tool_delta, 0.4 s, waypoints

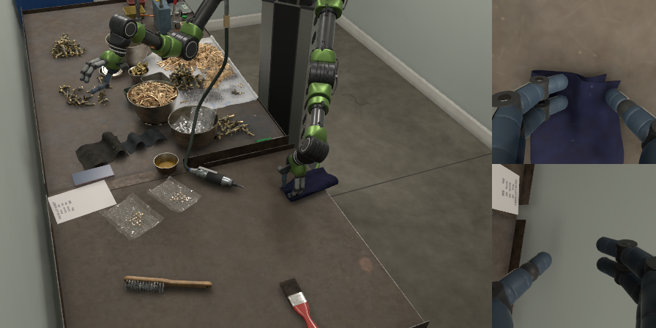R -522 931 1540, -56 39 -73, -24 -92 -31, 45, tips 0 -32 145, 12 31 146, -12 31 146. L 194 1266 1373, -12 99 -11, -49 4 87, 38, tips 0 41 146, 12 -15 147, -12 -13 146. Camera 1286, 2 64 77, 100 -2 0

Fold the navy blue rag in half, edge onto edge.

R501500501500500500501t500500500i500500500m500500500 L497500503497507500498t500498500i500500500m500499501
